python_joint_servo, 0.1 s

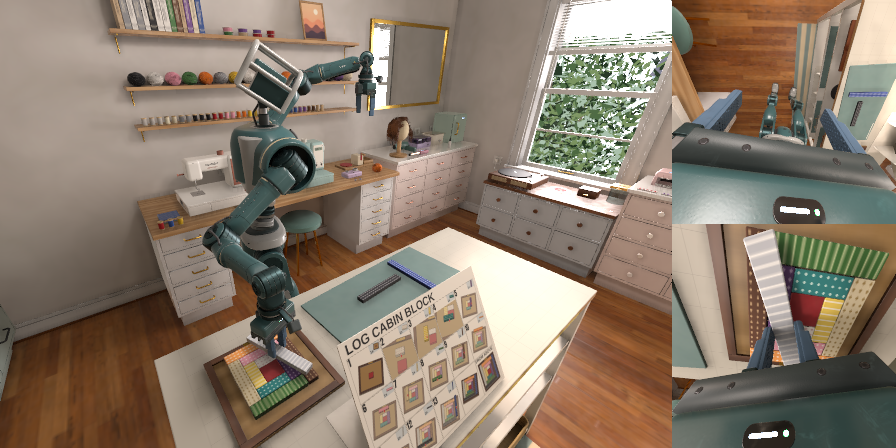R joints -56 11 85 97 -123 97 -16, -120 -596 917, 0 1 -100, -82 -57 -1, 29. L joints 141 6 -132 48 -33 104 -151, 513 117 1385, 0 0 -100, 0 -100 0, 110. Torso joints 498. Base. Camera -212 -1173 1555, 37 81 -45, 91 -41 0
right.servo_j([-0.972, 0.196, 1.488, 1.699, -2.144, 1.693, -0.285])
right.gripper.move(0.029)
left.servo_j([2.455, 0.107, -2.312, 0.836, -0.570, 1.815, -2.633])
left.gripper.move(0.110)
torso.move(0.498)
base.move(0.000, 0.000, 0.000)

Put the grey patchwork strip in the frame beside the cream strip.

right.servo_j([-0.997, 0.226, 1.568, 1.498, -2.142, 1.665, -0.296])
right.gripper.move(0.023)
left.servo_j([2.454, 0.106, -2.312, 0.834, -0.571, 1.816, -2.633])
